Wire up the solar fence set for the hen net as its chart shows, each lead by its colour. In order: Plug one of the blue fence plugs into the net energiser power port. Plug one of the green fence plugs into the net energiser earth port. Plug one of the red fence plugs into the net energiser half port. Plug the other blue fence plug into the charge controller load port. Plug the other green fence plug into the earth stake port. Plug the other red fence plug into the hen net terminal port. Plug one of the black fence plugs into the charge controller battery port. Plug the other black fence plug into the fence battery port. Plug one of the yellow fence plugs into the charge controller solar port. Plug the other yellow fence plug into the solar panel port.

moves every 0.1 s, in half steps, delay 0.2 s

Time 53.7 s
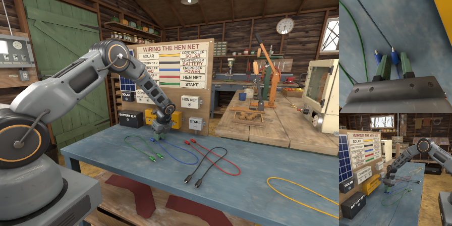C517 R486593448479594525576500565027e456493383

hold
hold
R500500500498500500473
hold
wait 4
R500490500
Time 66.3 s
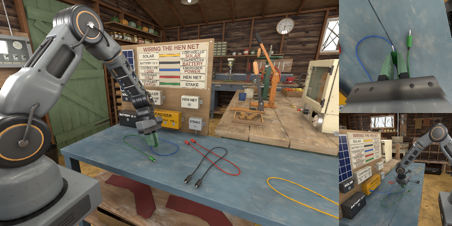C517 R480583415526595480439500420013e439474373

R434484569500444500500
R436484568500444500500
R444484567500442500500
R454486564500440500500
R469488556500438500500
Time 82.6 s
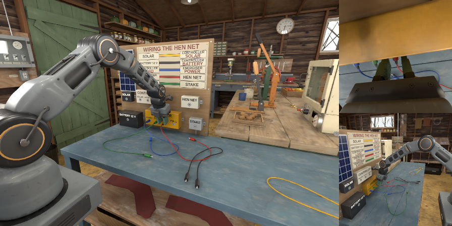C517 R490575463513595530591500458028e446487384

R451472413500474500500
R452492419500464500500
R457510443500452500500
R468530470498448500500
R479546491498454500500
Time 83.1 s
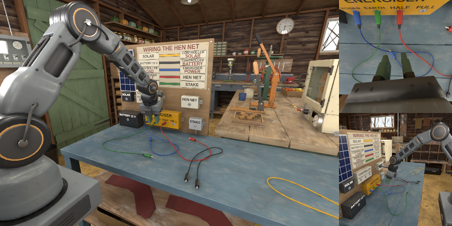C517 R478570444505594533599500484028e440473370

R488552499498466502500
R496544502500480502500
R498528502500492500500
R498514500
hold
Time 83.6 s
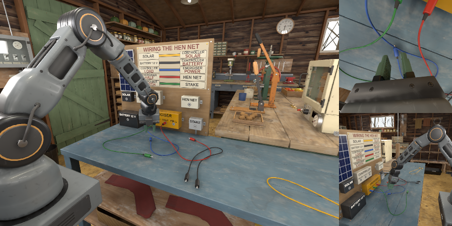C517 R475581443496595532599500511028e443477374

R500500500500500500500
hold
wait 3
R502516498
R501534496500498500500
R501550496
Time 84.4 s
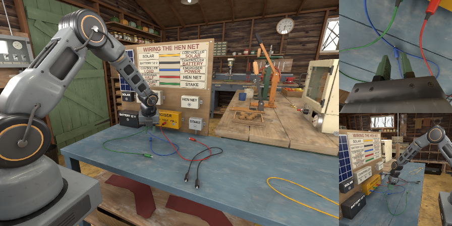C517 R475582443496595532599500511028e444477374

R502550498
R500542498
R500528500
R500514500
hold
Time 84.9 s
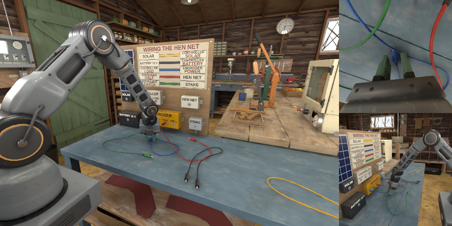C517 R475593442496595532599500512028e447482379

hold
hold
hold
hold
hold
R500500500500500500472
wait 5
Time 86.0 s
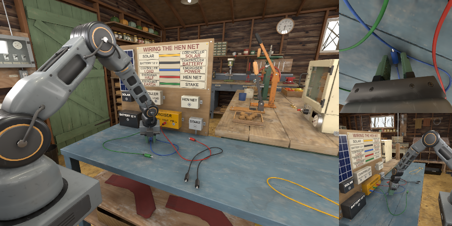C517 R475593442496595532599500512021e447483379

hold
hold
R500490500
R500470500
R497442504500504500500
R493416509500510500500
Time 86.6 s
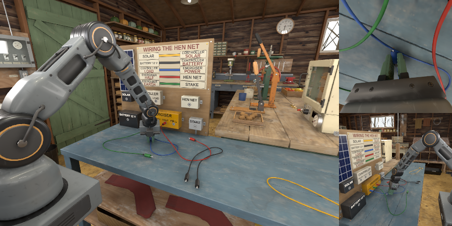C517 R475592442496595532599500511013e446481378

R492398515500518500500
R490390519500524500500
R487388526500528500500
R484390530500532500500
R481404539500538500500
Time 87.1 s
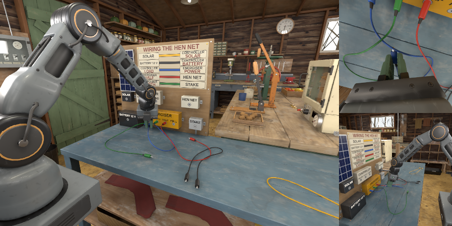C517 R473568446501595532600500497013e437471369

R480424553500546500500
R486454566500542500500
R499486575500532500500
R510508567500518502500
R514514551502510502500
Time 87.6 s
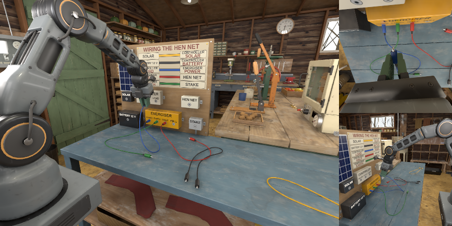C517 R469549459512595530593500464013e433472373

R510508529502504500500
R503504512
hold
hold
hold
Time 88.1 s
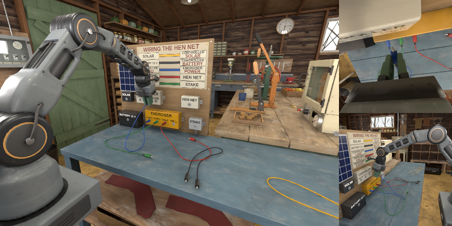C517 R471551468514595529591500458013e435477379

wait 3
R511496509
R522494517
R525494525
R519496524
R513498521
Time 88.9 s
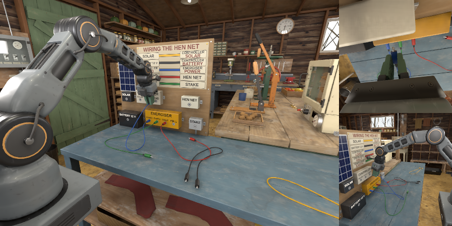C517 R475550471513595529591500458013e437480381

R508500515
R505500511
R505500509
R505500509
hold
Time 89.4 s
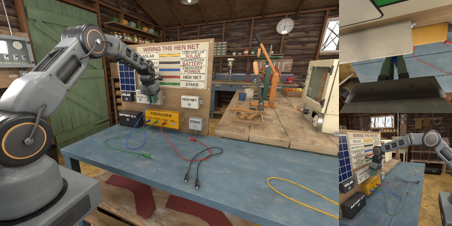C517 R477550474513595529591500458013e438483384

hold
R505500509
R508500513
R508500517
R510500519
R508500517
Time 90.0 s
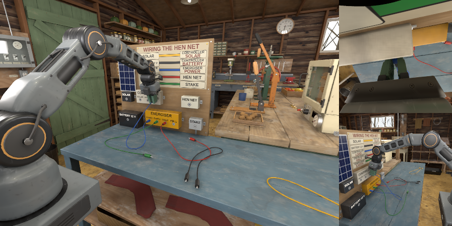C517 R477550475513595528591500458013e439485385

R508500515
hold
hold
R505500509
R502500504
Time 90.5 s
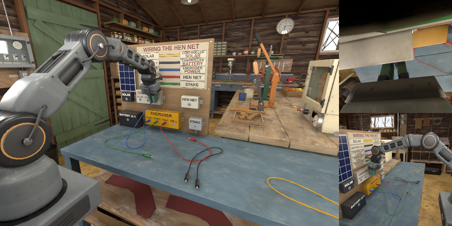C517 R477550476512595528591500458013e439486386

R502500502
R500500498
hold
hold
R500498498500500500515
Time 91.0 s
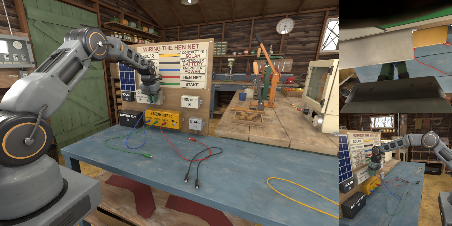C517 R477550476513595529591500458013e439484385

hold
hold
hold
hold
hold
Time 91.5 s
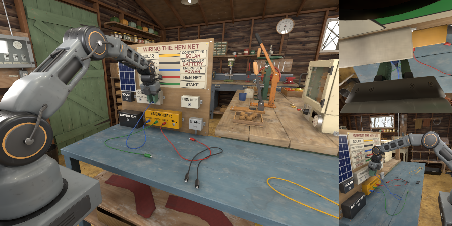C517 R477550476513595529591500458028e439484385

R500498500
R497484492
R494470481500504500500
R488458455502514500500
R484458434504524498500
R481466416504536498500
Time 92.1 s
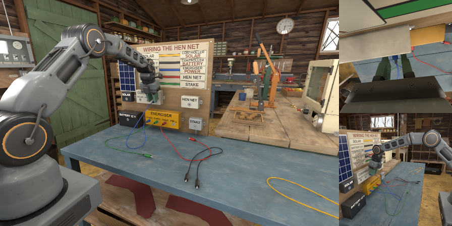C517 R476546473514595529590500456028e437479380

R484480407504544498500
R488494405504550498500
R488502405503552496500
R493514408501554496500
R497526414502556498500
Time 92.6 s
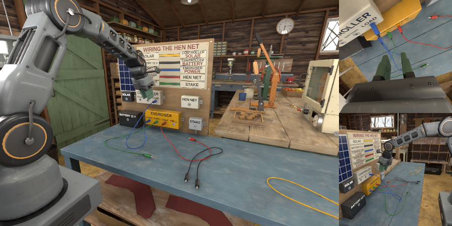C517 R473540450527593526568501427028e428465361

R502540421500556500500
R505552427500556500500
R508560433500556500500
R508562435498556500500
R508564435498556500500
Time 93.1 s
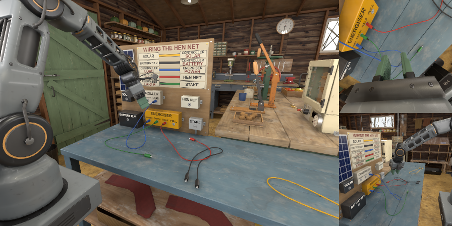C517 R472549429537592511526501403028e426463355

R508566436500556500500
R506572439500552500500
R505576445500546500500
R504574455500536500500
R504566465500528500500
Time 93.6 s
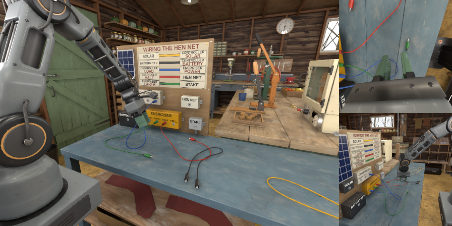C517 R474567413538592491478500403028e429465360

R503550475500518500500
R502534486500510500500
R501518492
hold
R500500500500500500500
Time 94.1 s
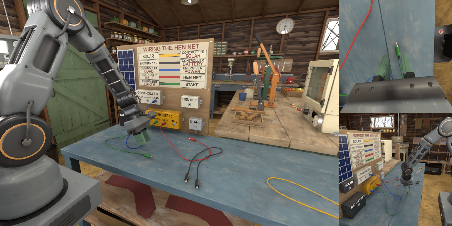C517 R475580405535592484459500409028e433468366

hold
hold
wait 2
R500518498
R501536496
R501550496
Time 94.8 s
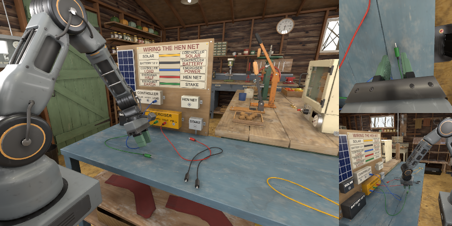C517 R475582405536592484459500409028e434469367

R502550498
R500542498
R500528500
R500514500
hold
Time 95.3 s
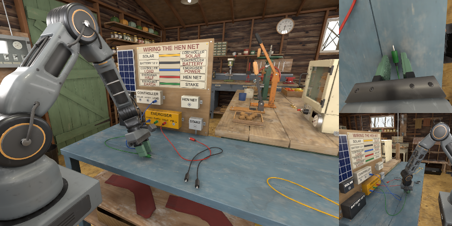C517 R475593404535592484459500409028e438474373

hold
R500502500500502500500
hold
hold
hold
R500502500500500500472
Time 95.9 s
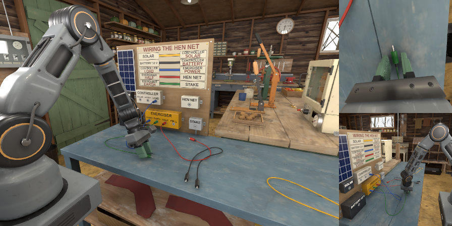C517 R475593404535592484459500409028e438474374

hold
hold
hold
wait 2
R502492500
R502472502500498500500
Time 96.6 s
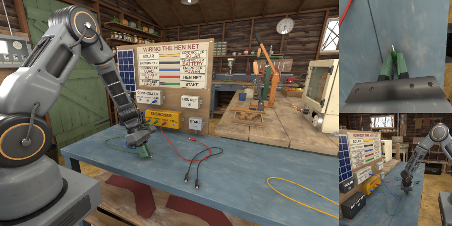C517 R475593404535592484459500409012e438474374

R511452507502488502500
R526440517503472506500
R542440527503458512500
R551448534502448514500
R555458537502442514500
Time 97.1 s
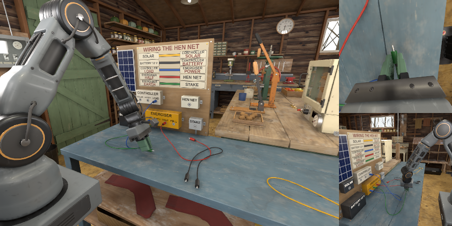C517 R479583407534593490471500404012e436469366

R557464539499438512500
R559468537499438510500
R561476539497438506500
R563484540498436502500
R566494542500436500500
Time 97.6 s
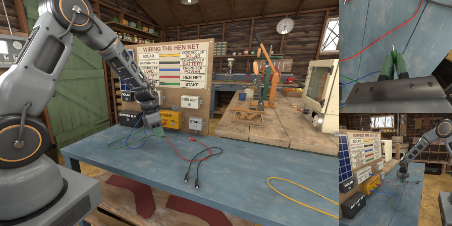C517 R493573417524597506522500402012e442470363

R565502540503436496500
R568512542505438491500
R566518546507440491500
R567524552509444491500
R563528555511454491500
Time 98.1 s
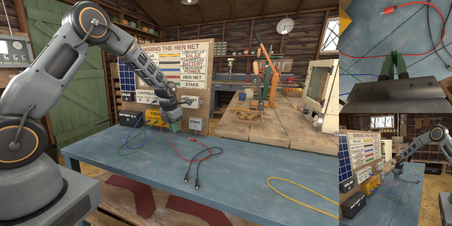C517 R511573428520596520570500429012e453478368

R553530556511466493500
R540526547509476495500
R529520537507484495500
R517514522
R507506511
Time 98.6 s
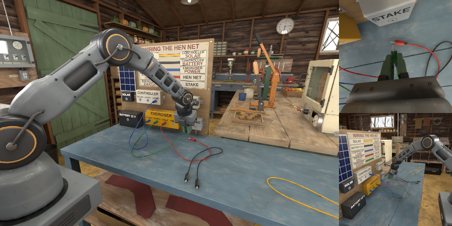C517 R524580441516593534590501456012e463491375

hold
R498498500500498500500
hold
hold
hold
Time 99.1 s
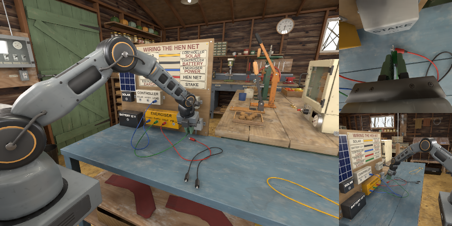C517 R526581443516592535591500458012e464493375

hold
R511496507
R520492516500502500500
R521492522
R517494522
R510496519
R508498513
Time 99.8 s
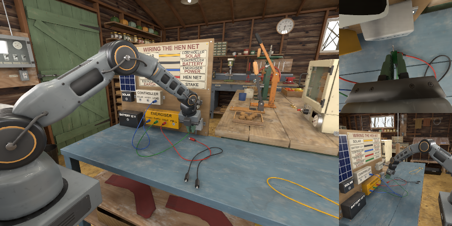C517 R529580446516592535590500457012e466497377

R508500513
R508500513
hold
hold
hold
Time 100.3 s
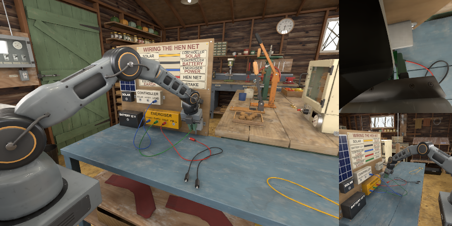C517 R531580450516592535591500457012e467500379

R505500507
R507500511
R508500515
R508500515
R508500515
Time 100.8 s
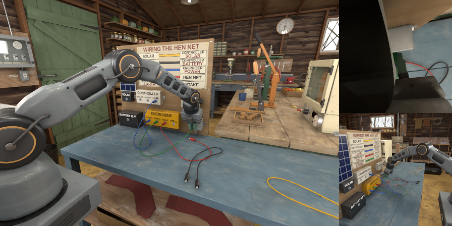C517 R532579450516593535591501458012e467501379

R508500513
hold
hold
R505500507
R502500504
R502500500
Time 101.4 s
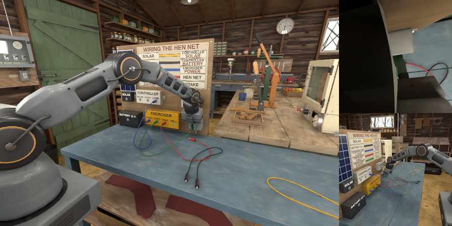C517 R532580451515593534591501458012e467502380

R500500498
hold
hold
hold
hold
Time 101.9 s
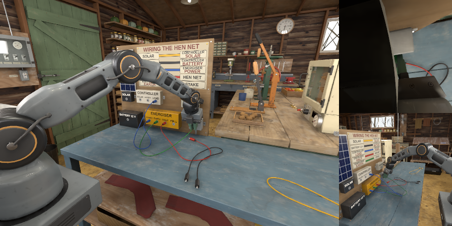C517 R532580451516592535591500458012e467501379

R500500498
hold
hold
R500500498500500500515
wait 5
R497492494
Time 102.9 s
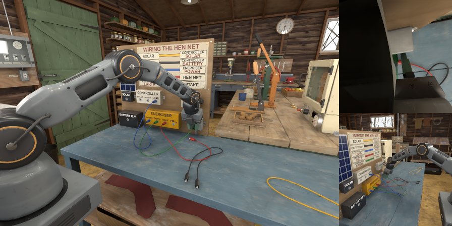C517 R532580451516592535591500458027e467501379

R495478489
R491462473498494500500
R486454453496482502500
R489458441494468503500
R494472436492456503500
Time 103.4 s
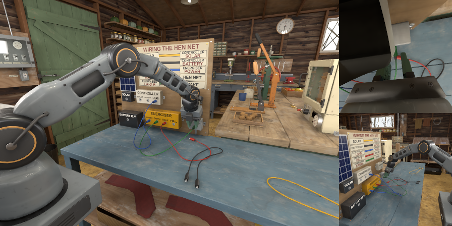C517 R530573445514593535593500463027e465494375

R506490449490446501500
R518504468492440501500
R529516488496440500500
R536526502498442500500
R535532508500450500500
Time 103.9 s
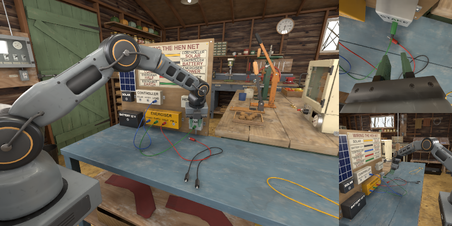C517 R533571435497595532600500509027e470495371

R529540508500458500500
R521540505500470500500
R515536504500482500500
R508524501500492500500
hold
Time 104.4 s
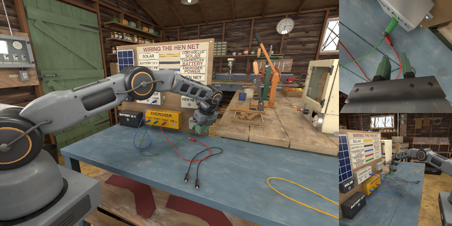C517 R539580436486595529591500541027e478515374

hold
hold
R500500502
hold
hold
hold
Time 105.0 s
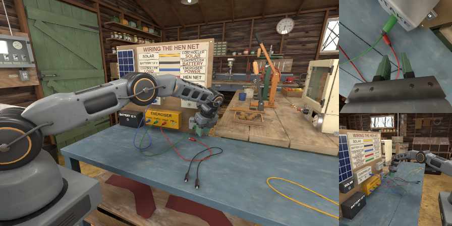C517 R540581436486595529591500542027e479517374

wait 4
R500516500
R498532498
R498548498
R498550498
R498542498
R500528500
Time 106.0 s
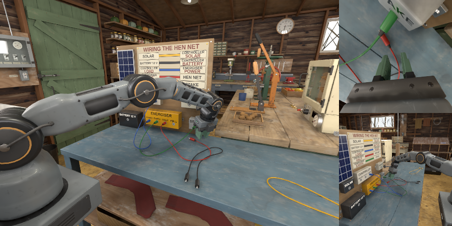C517 R539588436486595529591501542027e479520375

R500514500
R500506500
hold
hold
R500500500500500500473
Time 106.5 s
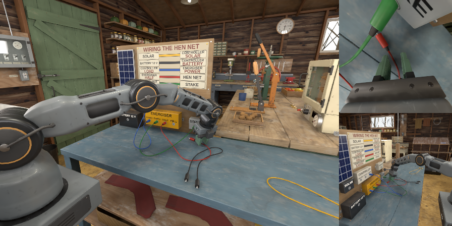C517 R539594436486595529591500542027e480522375

hold
hold
hold
hold
hold
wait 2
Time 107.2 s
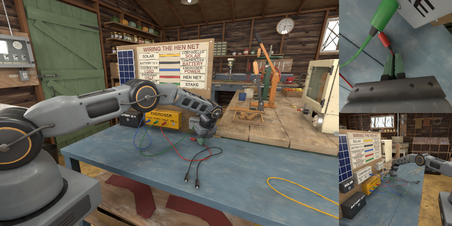C517 R539594436486595529591500542003e480522375

R500498498
R498492486500504500500
R497486474500508500500
R495486460500516500500
R494494454500522500500
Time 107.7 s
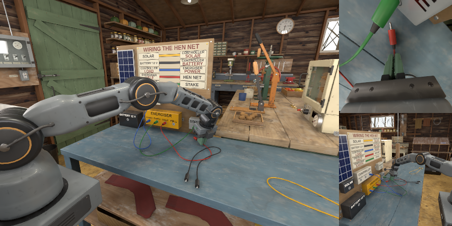C517 R539592433487595530592500540003e479517374

R494496450500526500500
R494498452500526500500
R495500458500522500500
R496500470500516500500
R498500484
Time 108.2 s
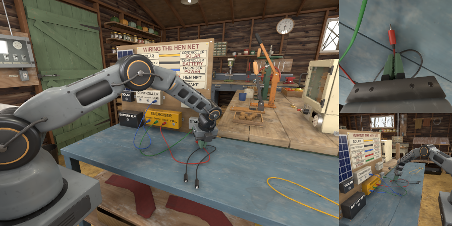C517 R537591422493594532598500520003e477503367

R499500494
hold
hold
hold
hold
